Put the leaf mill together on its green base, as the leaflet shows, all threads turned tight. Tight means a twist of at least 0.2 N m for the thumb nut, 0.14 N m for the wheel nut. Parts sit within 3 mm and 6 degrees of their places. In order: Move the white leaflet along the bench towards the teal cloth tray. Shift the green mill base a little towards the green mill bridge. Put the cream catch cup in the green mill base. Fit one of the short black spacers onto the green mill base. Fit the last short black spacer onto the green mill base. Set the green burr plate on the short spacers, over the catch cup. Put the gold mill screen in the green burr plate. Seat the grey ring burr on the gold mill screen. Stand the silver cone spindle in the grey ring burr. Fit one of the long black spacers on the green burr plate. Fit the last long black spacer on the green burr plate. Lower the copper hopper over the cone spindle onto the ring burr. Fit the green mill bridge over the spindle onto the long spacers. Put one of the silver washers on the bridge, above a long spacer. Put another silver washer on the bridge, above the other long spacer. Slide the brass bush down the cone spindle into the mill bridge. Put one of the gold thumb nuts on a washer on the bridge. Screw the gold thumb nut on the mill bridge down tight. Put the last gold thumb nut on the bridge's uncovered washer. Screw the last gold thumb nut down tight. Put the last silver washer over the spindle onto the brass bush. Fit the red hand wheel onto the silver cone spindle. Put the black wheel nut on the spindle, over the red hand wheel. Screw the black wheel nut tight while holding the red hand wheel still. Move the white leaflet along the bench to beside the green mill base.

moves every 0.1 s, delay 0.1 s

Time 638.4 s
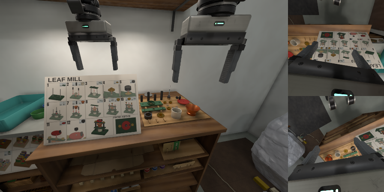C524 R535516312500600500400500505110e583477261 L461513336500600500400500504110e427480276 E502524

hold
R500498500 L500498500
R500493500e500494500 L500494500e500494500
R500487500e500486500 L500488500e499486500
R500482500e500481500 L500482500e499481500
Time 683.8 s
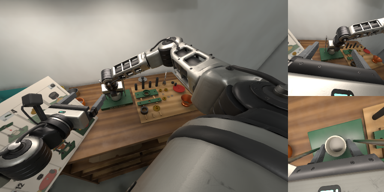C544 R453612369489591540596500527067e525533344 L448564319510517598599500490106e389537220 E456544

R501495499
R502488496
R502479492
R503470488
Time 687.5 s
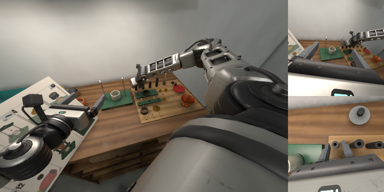C544 R484614396473582551588500547037e557534343 L448564319510517598599500490106e389538220 E456544

hold
R500500500500500500462
hold
hold
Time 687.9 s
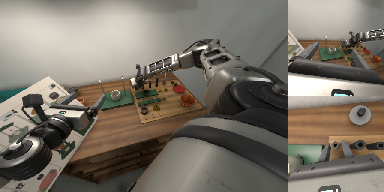C544 R484615396473582551588500547022e557534343 L448564319510517598599500490106e389538220 E456544

hold
R500499500
R500491500
R499480498
R497468493e509486498 Le500500500
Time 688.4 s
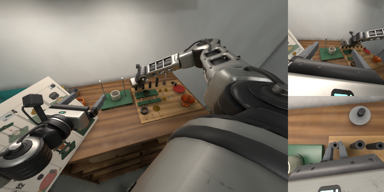C544 R484613396473582551588500547018e557534343 L448564319510517598599500490106e389538220 E456544

R494461487e508484497
R492456484e509486497
R490455482500499500500e507486497
R490454481
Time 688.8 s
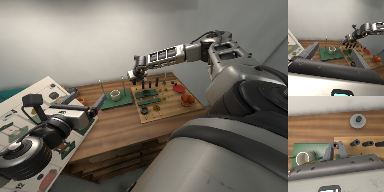C544 R481594390473582551588500547018e562526341 L448564319510517598599500490106e389538220 E456544

R490455481
R490454481
R490456481499499500500
R489464478
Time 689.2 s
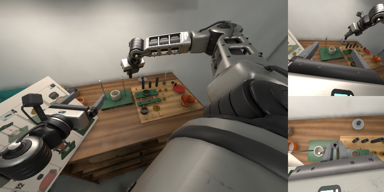C544 R478576383473582551588500548018e563522341 L448564319510517598599500490106e389537220 E456544

R487475476
R486491475e490490502
R487505476500499500500
R493507486
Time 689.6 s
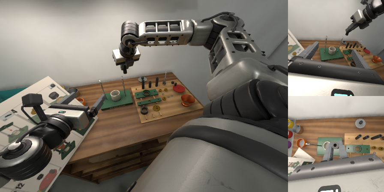C544 R472565372472582550587500548018e560517341 L448564319510517598599500490106e389537220 E456544

R498504495
R500501500
hold
hold
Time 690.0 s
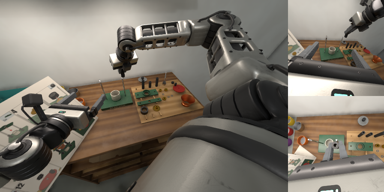C544 R470567368472582550587500549018e558517341 L448564319510517598599500490106e389537220 E456544

hold
R498500504
R496501508
R494503511
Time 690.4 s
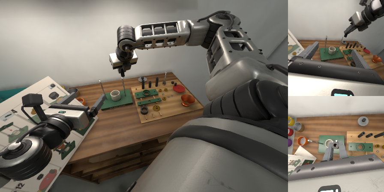C544 R470567370472582550587500549018e557517342 L448564319510517598599500490106e389538220 E456544

R493504512
R494505509
R497507504
R499507501
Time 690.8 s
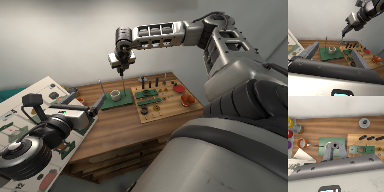C544 R467569374472582550587500549018e555518342 L448564319510517598599500490106e389537220 E456544

R500504500
R500502500
hold
hold
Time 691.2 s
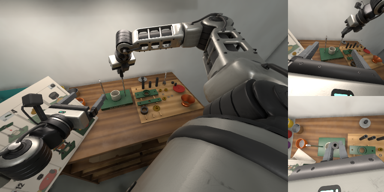C544 R467571374472582550587500549018e554519343 L448564319510517598599500490106e389537220 E456544

hold
R500507500
R500515500
R500524500
R500530500
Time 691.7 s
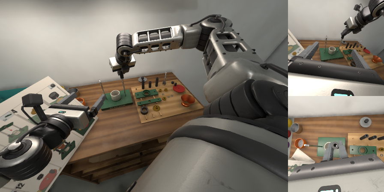C544 R467575374472582550587500549018e554521343 L448564319510517598599500490106e389537220 E456544

R500534500e495509502
R500534500e494508502
R500534500
R500534500
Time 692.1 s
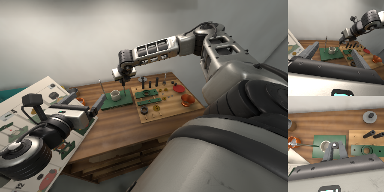C544 R467588374472582550587500549018e552524344 L448564319510517598599500490106e389537220 E456544

R500534500
R500533500
R500529500
R500522500
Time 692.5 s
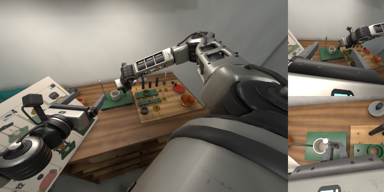C544 R467604374472582550587500549018e549530345 L448564319510517598599500490106e389538220 E456544

R500514500
R500507500e495499501
R500503500e498498500
R500501500500500500512
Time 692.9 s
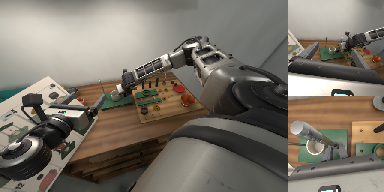C544 R467610374472582550587500549018e547532345 L448563319510517598599500490106e389537220 E456544

R500501500500500500500
hold
hold
R501498499
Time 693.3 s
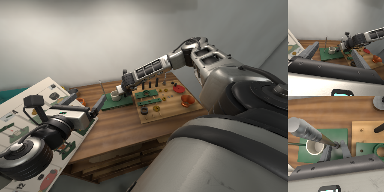C544 R467612374472582550587500549030e547534345 L448565319510517598599499490106e389538220 E456544

R503494496
R505489492
R509482487
R512478485
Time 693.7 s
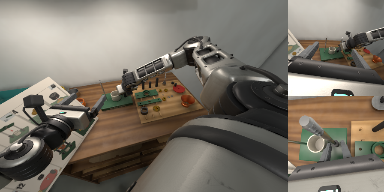C544 R468609372472582550587500549030e549533344 L448565319510517598599499490106e389538220 E456544

R518481491
R522486501499501499508
R528493512498501498500
R532499521497501498500
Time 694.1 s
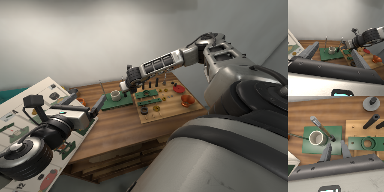C544 R476601369472582550587500549030e558530342 L448565319510517598599500490106e389538220 E456544

R536503528497501499500
R537504531497501499500
R538505531497502498500
R538505532497502498500
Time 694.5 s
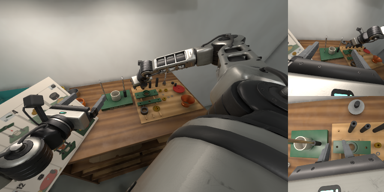C544 R491601380475585546588500547038e571530338 L448565319510517598599500490106e389538220 E456544

R538505532497502499500
R537505530498501499500
R529504524498501499500
R520502517498501499500
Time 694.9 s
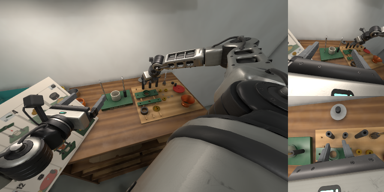C544 R510604395478588543589500545038e578531334 L448565319510517598599500490106e389538220 E456544

R510501509
R503500503
hold
hold
